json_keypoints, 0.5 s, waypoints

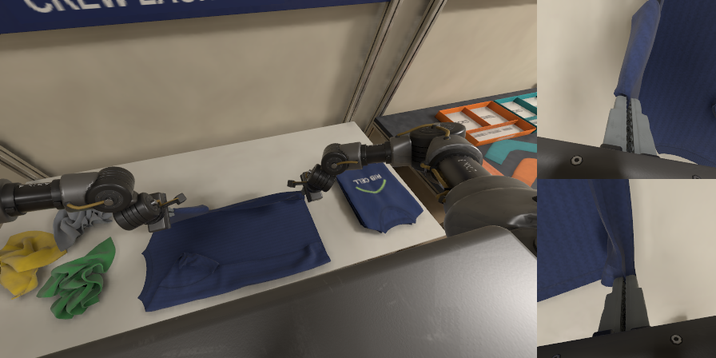R 507 -275 898, 34 0 -94, 94 1 34, 2. L 496 243 982, 43 0 -90, -90 -2 -43, 3. Base. Head -14 54. Camera 120 -18 1603, 57 -14 -81, -25 -97 0
{"right": {"points": [466.4, -275.7, 1010.7, 496.9, -275.4, 894.2, 517.5, -275.1, 901.6]}, "left": {"points": [444.7, 242.3, 1090.5, 485.5, 242.7, 977.0, 506.6, 243.1, 987.0]}, "base": [0.0, 0.0, 0.000], "head": [-0.249, 0.948]}

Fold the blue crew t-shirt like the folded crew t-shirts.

{"right": {"points": [504.2, -275.6, 1010.9, 535.8, -275.3, 894.7, 554.6, -275.0, 901.5]}, "left": {"points": [445.1, 242.2, 1090.4, 487.4, 242.6, 977.6, 505.7, 243.0, 986.3]}, "base": [-34.6, 0.0, 0.000]}
